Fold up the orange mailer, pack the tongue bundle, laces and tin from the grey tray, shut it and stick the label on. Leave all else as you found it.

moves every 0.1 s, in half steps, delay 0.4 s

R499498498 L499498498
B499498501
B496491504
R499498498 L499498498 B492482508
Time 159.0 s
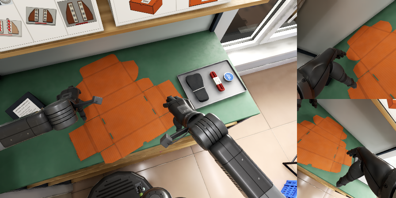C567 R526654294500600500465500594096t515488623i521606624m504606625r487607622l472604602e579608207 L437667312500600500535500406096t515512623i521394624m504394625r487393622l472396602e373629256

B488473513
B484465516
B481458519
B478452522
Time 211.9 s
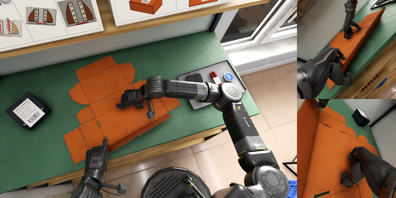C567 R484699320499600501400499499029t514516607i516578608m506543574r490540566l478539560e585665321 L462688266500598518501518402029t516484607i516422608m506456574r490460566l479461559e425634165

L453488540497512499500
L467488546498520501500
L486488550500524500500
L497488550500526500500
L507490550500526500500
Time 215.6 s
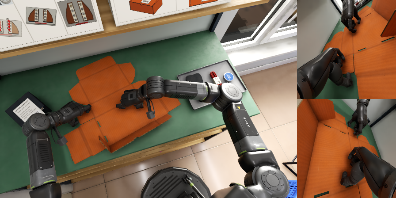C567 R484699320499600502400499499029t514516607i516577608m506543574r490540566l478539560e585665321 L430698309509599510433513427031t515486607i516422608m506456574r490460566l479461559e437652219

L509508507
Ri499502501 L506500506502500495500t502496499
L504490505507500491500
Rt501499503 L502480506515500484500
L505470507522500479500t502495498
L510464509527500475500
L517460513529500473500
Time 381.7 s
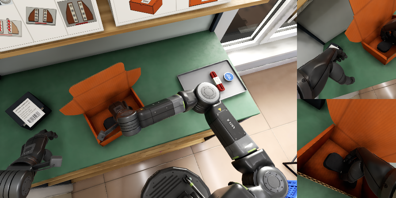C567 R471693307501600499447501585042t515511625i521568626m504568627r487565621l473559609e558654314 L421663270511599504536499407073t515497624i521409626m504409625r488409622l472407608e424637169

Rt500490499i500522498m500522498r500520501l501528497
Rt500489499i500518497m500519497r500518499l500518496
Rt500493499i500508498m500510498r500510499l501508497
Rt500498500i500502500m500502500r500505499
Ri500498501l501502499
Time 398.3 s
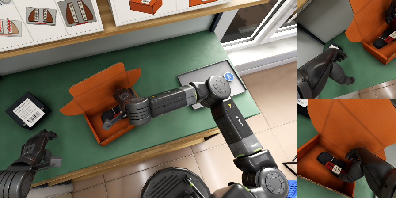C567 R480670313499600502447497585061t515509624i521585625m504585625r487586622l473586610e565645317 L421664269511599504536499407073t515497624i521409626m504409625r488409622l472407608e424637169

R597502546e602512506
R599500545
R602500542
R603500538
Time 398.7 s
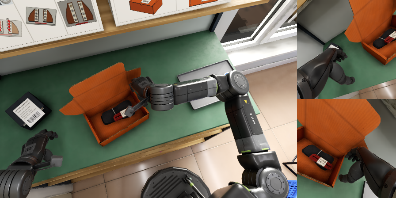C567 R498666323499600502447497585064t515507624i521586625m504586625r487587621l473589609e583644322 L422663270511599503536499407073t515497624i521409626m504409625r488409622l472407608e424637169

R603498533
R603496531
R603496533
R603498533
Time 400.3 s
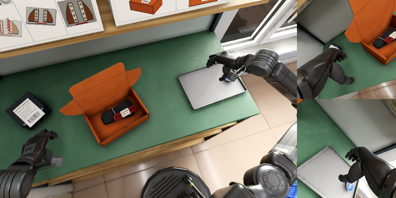C567 R582666352499600502447498585065t515507624i521586625m504587625r487587621l473588610e658647292 L422663270511599503536499407073t515497624i521409626m504409625r488409622l472407608e424637169

R552496515
hold
R499496498
hold
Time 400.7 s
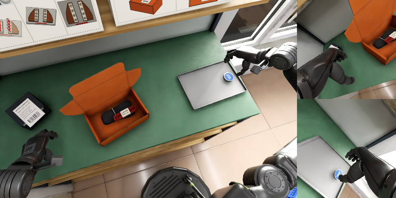C567 R603666359498600502447498585065t515507624i521586625m504587625r487587621l473588610e664646283 L422663270511599503536499407073t515497624i521409626m504409625r488409622l472407608e424637170

R499498496
hold
R499506496
R497530497
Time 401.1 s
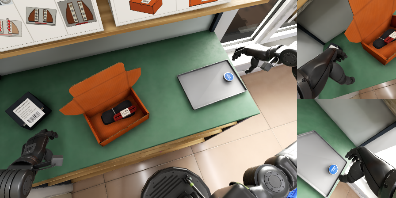C567 R610666361498600502447497585065t515507624i521586625m504587625r487587621l473588610e666646281 L422663270511599503536499407073t515497624i521409626m504409625r488409622l472407608e424637170

R496552495
R496566495
R497566497
R499566498
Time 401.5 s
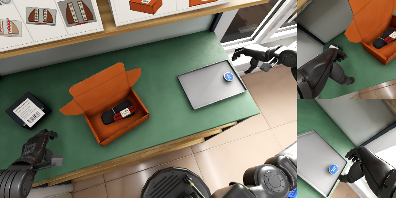C567 R609667361499600502447497585065t515507624i521586625m504587625r487587621l473588610e666646281 L422663270511599503536499407073t515497624i521409626m504409625r488409622l472407608e424637170

R499562498
R499552498
R499542498
R501528497
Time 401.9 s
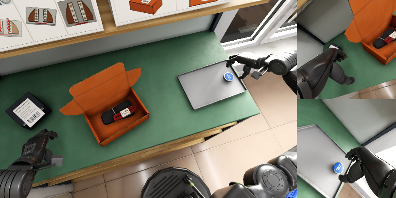C567 R609681361499600502447498585065t515507624i521586625m504587625r487587621l473588610e667645277 L422663270511599503536499407073t515497624i521409626m504409625r488409622l472407608e424637170

R501518496
hold
R499500498
hold
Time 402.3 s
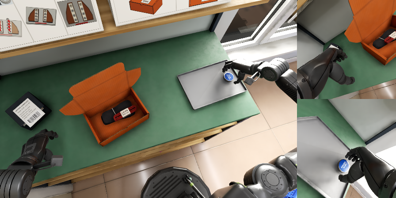C567 R609692361499600502447498585065t515507624i521586625m504587625r487587621l473588610e668644276 L422663270511599503536499407073t515497624i521409626m504409625r488409622l472407608e424637170

Rt500505500i500496500m500496500r500496500l499499500
Rt500506500i500495500m500495500r500495500l499498500
Ri500495500r500495500l499499499
Rt500505500i500495500m500495500r500495500
Rt500504500i500495500m500495500r500495500l499503498
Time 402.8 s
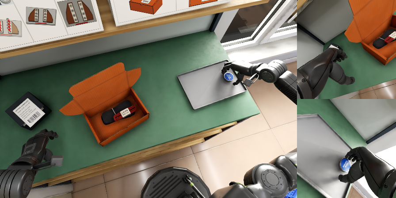C567 R609694361499600502447498585064t515507624i521586625m504586625r487587621l473588610e668644276 L422663270511599503536499407073t515497624i521409626m504409625r488409622l472407608e424637170

Rt499504500i500495500r500495500l499503498
Rt499504500i500495500m500496500r500495500l499508498
Rt500499500i500499500m500496500r500495500
Rm500496500r500495500
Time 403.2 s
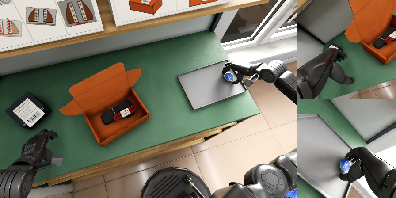C567 R609693361499600502447498585052t516513624i521580625m504580625r487581621l473583611e668644276 L422663270511599503536499407073t515497624i521409626m504409625r488409622l472407608e424637170

Rt500502500i500499500m500501500
Rt500510499i500496499m500501500
Rt500516498i500493499m500499500
Rt501515498i500492499m500496499l500499500
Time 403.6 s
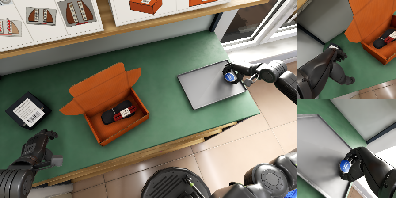C567 R609693361499600502447498585047t515514624i521577626m504576625r487575622l472589609e668644276 L422663270511599503536499407073t515497624i521409626m504409625r488409622l472407608e424637170

Rt501514498i500491499m500495499r500499500
Ri499490499m500494499r500498500
Rl500498500
hold
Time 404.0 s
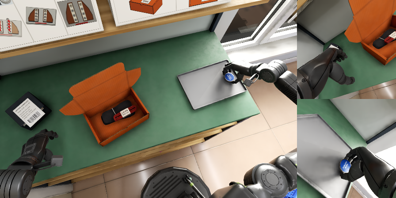C567 R609693361499600502447498585045t515517624i521577625m504577625r487572621l472591609e668644276 L422663270511599503536499407073t515497624i521409626m504409625r488409622l472407608e424637170

hold
hold
R499498498l500499500
R497498497
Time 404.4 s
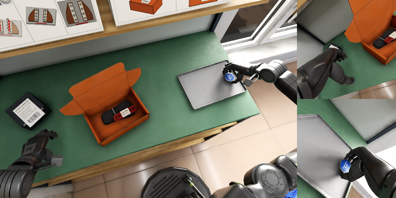C567 R609693361499600502447497585044t515517624i521576626m504576625r487570621l472588609e668644276 L422663270511599503536499407073t515497624i521409626m504409625r488409622l472407608e424637170

hold
Rl500499500
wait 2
R499490498
R499482498l500499500
R499474498
R499466496e499506503
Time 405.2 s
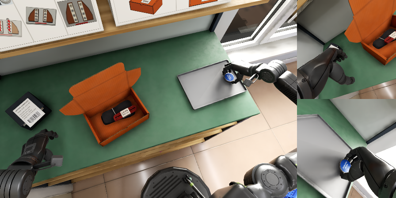C567 R609693361499600502447497585044t515517624i521576626m504576625r487570621l472586609e668644276 L422663270511599503536499407073t515497624i521409626m504409625r488409622l472407608e424637170

R487440494e495510510
R468418488l500499500
R439426477
R413450470
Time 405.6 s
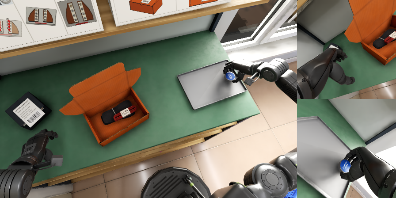C567 R608690361499600502447498585044t515517624i521576626m504576625r487570621l472585609e668644276 L422663270511599503536499407073t515497624i521409626m504409625r488409622l472407608e424637170

R399466466
R396470465
R396470465l500499500
R396472465
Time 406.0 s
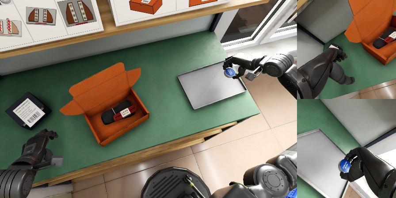C567 R600677358499600502447497585044t515517624i521576626m504576625r487570621l472584609e666645280 L422663270510599503536499407073t515497624i521409626m504409625r488409622l472407608e424637170

R396474465
R397476462
R396482459e424500566
R395488457e420496561
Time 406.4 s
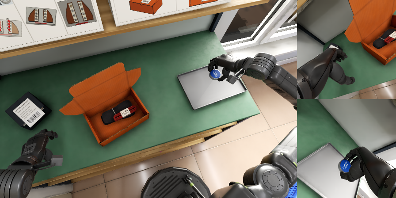C567 R578671351499600502447498585044t515517624i521576626m504576625r487570621l472583609e659647291 L422663270511599503536499407073t515497624i521409626m504409625r488409622l472407608e424637170

R397492456e414496556
R398496454e406498553
R398498454e404498547
R398498454e398494541
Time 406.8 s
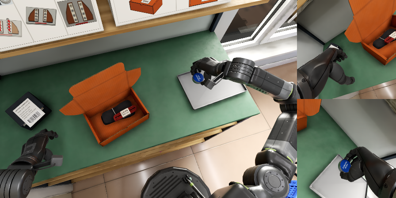C567 R557667344499600502447498585044t515517624i521576626m504576625r487570621l472583609e645649306 L422663270511599503536499407073t515497624i521409626m504409625r488409622l472407608e424637170

R398498454
R399496455
R398498454
R398498454
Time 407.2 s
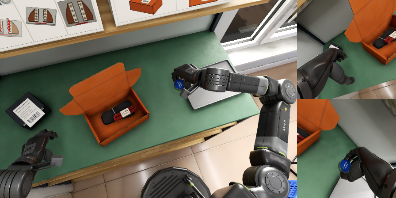C567 R535667335499600502447498585044t515517624i521576626m504576625r487570621l472583609e626648316 L422664270511599503536499407073t515497624i521409626m504409625r488409622l472407608e424637169

R401498455
R399498455e394484493
R401498455
R401498455
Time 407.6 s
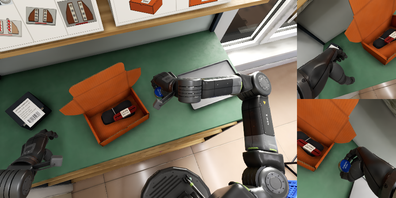C567 R514667326499600502447498585044t515517624i521576626m504576625r487570621l472583609e603646322 L422663270511599503536499407073t515497624i521409626m504409625r488409622l472407608e424637169

R401498455
R399498455
R401498455
R406504457e412488455
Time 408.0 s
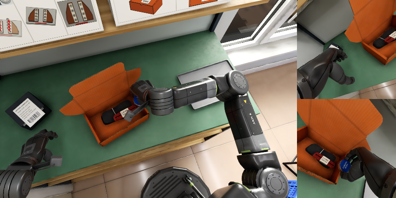C567 R493667317499600502447498585044t515517624i521576626m504576625r487570621l472583609e580643321 L421663270511599503536499407073t515497624i521409626m504409625r488409622l472407608e424637169

R416528462e425502457
R434558470e445524466
R464586483e473546484
R490598495e493554498
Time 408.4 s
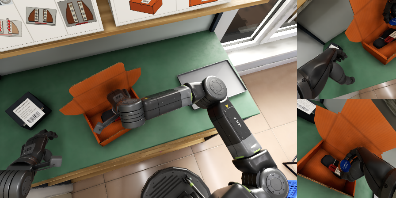C567 R471667308499600502447498585044t515517624i521576626m504576625r487570621l472583609e559642314 L421664270511599503536499407073t515497624i521409626m504409625r488409622l472407608e424637169

R503578501
R504548501
R502524499
R502514499
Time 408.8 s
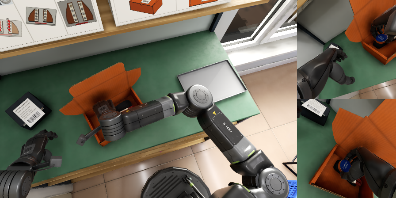C567 R459681302499600502447498585044t515517624i521576626m504576625r487570621l472583609e547645307 L421664269511599503536499407073t515497624i521409626m504409625r488409622l472407608e424637169

R502506499
hold
hold
Rt500507499i500495499m500498499l500499500
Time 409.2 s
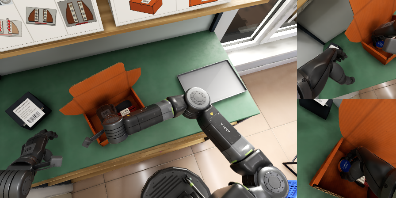C567 R459690303499600502447498585044t515517624i521576626m504576625r487570621l472583609e547652308 L421663270511599503536499407073t515497624i521409626m504409625r488409622l472407608e424637169

Rt499500500i500499500m500499500l500501500
Rt500499500i500501500m500501500r500501500
Rt500499500i500502500m500502500r500502500l500503500
Rt500499500i500503500m500503500r500503500l500503500
Rt500498500i500503500m500503500r500504500l500503500
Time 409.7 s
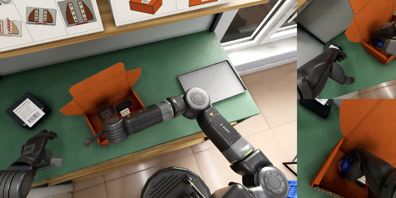C567 R459691302499600502447497585045t514516624i521576625m504576625r487570621l472582609e547653308 L421663270511599503536499407073t515497624i521409626m504409625r488409622l472407608e424637169

Rt501495500i500505500m500505500r500510500l501502500
Rr500511500l500501500
Rt501497500l500499500
hold
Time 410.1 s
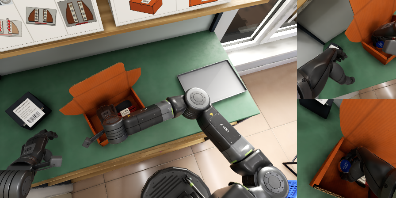C567 R459691302499600502447498585049t514514624i521579626m504579625r487572621l472586609e547653308 L421664270511599503536499407073t515497624i521409626m504409625r488409622l472407608e424637169

R504482499
R504454499
R505424496t500507500i500495500m500494500r500494500l500494500
R510404492t500511500i500489500m500490500r500489500l500489500e494446496
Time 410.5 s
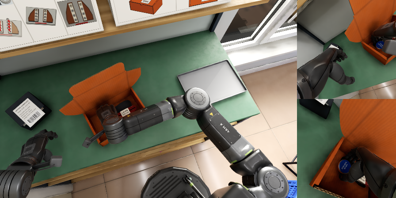C567 R459691302499600502447498585058t515510624i521583626m504583625r487583621l472586609e547653308 L421663270511599503536499407073t515497624i521409626m504409625r488409622l472407608e424637169

R528402496t500502500i500499500m501500500r500494500l500494500e510446505
R555420512503498501500t500501500i500499500m500499500r500499500l500499500e538462523
R580446529504498505500t500503500i500497500m500497500r500498500l500498500e570484541
R597470540506496511500t500502500i500496500m500497500e597500550
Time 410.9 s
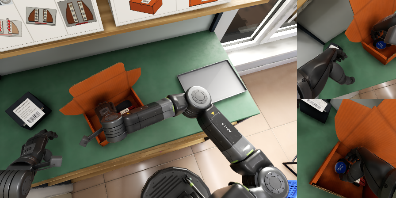C567 R460681302499600502447497585053t515513625i521581626m504580625r487581622l472583609e547649308 L421663270511599503536499407073t515497624i521409626m504409625r488409622l472407608e424637169

R603484544507494514500i500498500r500498500l500498500 L524500513499494503500
R605492545510494516500t500501500i500499500m500499500r500498500l500499500 L557508535498486505500
R605494545510494516500t500502500i500498500m500499500 L587516552494478508500
R603492546509494514500m500498500 L595520557495476510500
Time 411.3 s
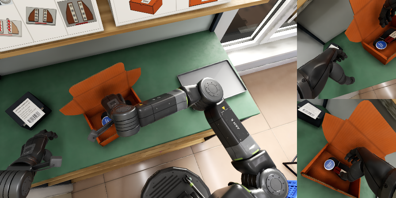C567 R471666305496600504446494584043t515517625i521576626m504576625r487576622l472577609e555641312 L421663270511599503536499407073t515497624i521409626m504409625r488409622l472407608e424637169

R604492548509494514500m500499500 L593526558495476510500e513478591
R602492548509494514500t500502500i500498500e640516501 L587534554497476510500e521478594
R583492560509494514500i500499500m500499500 L567538540496480508500
R554494579507496514500 L536534519
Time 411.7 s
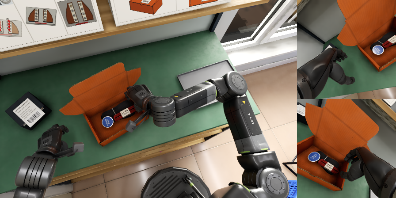C567 R492665315484598511444482581040t515519625i521574626m504574625r487573622l472576609e579645321 L433666277507600502546499411073t515497624i521409626m504409625r488409622l472407608e424635176

R519496595507496513500i500501500 L508532504
R488498602505498509500 L497530497
R456498579 L497528497
R428502536 L499536496
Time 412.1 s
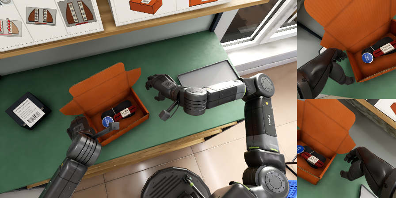C567 R510663327474595517443471577037t515521625i521572626m504573625r487573622l472575609e607649322 L449673287500600500559500419073t515497624i521409626m504409625r488409622l472407608e428631194

R429504504e432498512 L498540494
R457502494502500499500e464496506 Lt500499501i501499500
L497538492
R496498499
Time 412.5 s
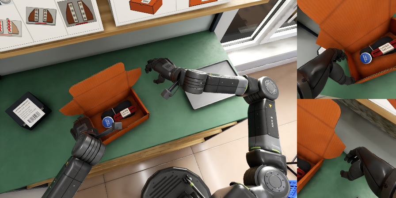C567 R507663345469593518444466575036t515521625i521573626m504573625r487573622l472575609e612652321 L449676288500600501559501419073t515498624i520410626m504409625r488409622l472407608e428633196

Lt501498501
R495498498
R495500491 Li502499500
R494500483
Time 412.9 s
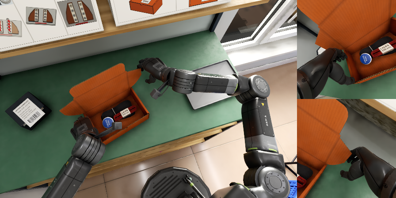C567 R500664345469593519443466575037t515521625i521573626m504573625r487573622l472575609e604652322 L449676288501600501559500419073t515498624i520410625m504409625r488409622l472407608e428633196

R506502470 Li502498500
R521502458
R527504456i500499500
R521506458
